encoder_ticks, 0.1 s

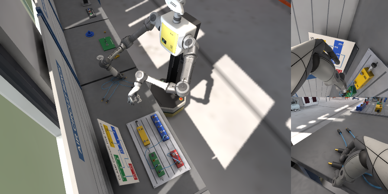R joints 38 29 -27 69 89 -101 -48, 557 -203 4, -54 2 -84, 3 100 0, 14, tips 16 29 122, 18 72 123, 7 47 80, -11 43 71. L joints 56 51 -65 109 17 -96 39, 700 300 227, 12 69 -71, -98 18 0, 14, tips 16 -29 122, 18 -73 124, 6 -47 80, -11 -43 71. Torso joints 794. Base. Camera 1053 905 1406, -32 -44 -84, -81 59 0
2483,2376,1745,2836,3061,896,1501,14,16,29,122,18,72,123,7,47,80,-11,43,71,2685,2627,1312,3291,2238,951,2494,14,16,-29,122,18,-73,124,6,-47,80,-11,-43,71,794,0,0,2048

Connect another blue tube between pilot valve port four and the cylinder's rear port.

2481,2376,1745,2834,3061,897,1499,12,16,32,123,18,70,124,7,47,80,-11,43,71,2685,2626,1312,3291,2238,951,2494,14,16,-29,122,17,-72,123,6,-47,80,-11,-43,71,794,0,0,2048
